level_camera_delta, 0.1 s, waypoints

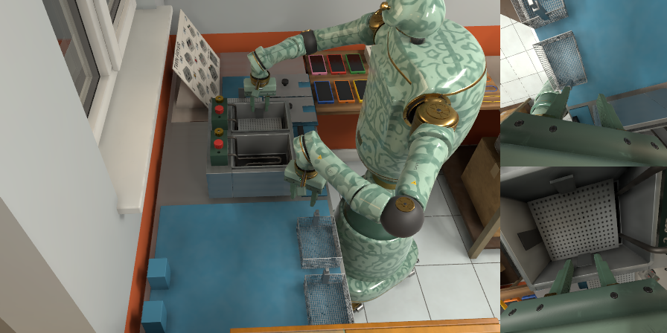R 25 1086 1252, 0 100 0, -100 0 -4, 40. L 145 1030 788, 1 100 0, -88 1 47, 50. Base. Camera 1226, -1 75 66, 100 1 0

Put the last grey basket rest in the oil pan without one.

R499470503500501500500 L499500500 B500500500
